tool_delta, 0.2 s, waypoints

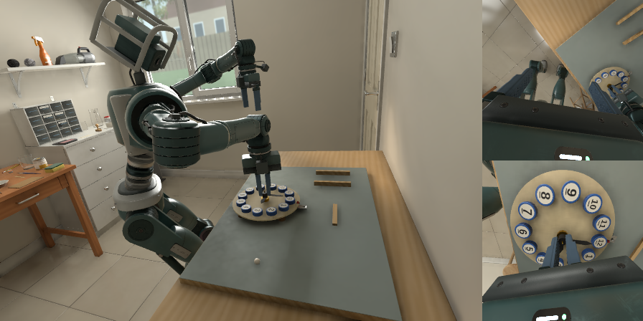R 24 379 706, 0 100 -1, 100 0 0, 14. L 21 162 1014, 0 100 0, 36 0 -93, 110. Base. Camera 453, -5 36 93, 99 13 0

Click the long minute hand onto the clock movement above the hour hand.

R499499500500501500510 L501501500500500500500 B500500500
